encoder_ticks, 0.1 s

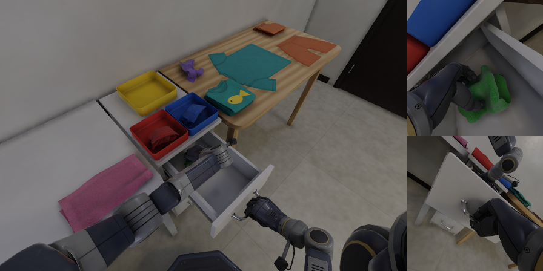R joints 21 -29 15 97 72 -66 -102, 300 -197 642, 30 23 -93, 74 56 38, 0, tips 16 47 122, 21 54 125, 5 47 123, -12 55 121, -27 63 109. L joints -28 41 -34 38 -19 -76 97, 542 -32 634, 3 3 -100, -80 -60 -4, 60, tips 16 -7 124, 21 -82 125, 4 -84 125, -13 -81 122, -27 -83 109. Torso joints 515. Base. Head -6 52. Camera 107 -9 1370, 62 -6 -78, -10 -100 0
2288,1721,2220,3147,2870,1293,893,0,16,47,122,21,54,125,5,47,123,-12,55,121,-27,63,109,1727,2512,1666,2481,1832,1183,3147,60,16,-7,124,21,-82,125,4,-84,125,-13,-81,122,-27,-83,109,515,0,0,2048,1984,2634

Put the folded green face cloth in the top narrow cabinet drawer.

2289,1718,2218,3151,2870,1294,896,0,23,73,107,20,32,114,5,41,120,-12,53,120,-27,61,109,1729,2511,1666,2478,1832,1188,3146,62,15,-8,124,21,-86,125,4,-86,125,-13,-86,122,-27,-88,109,515,0,0,2048,1985,2634
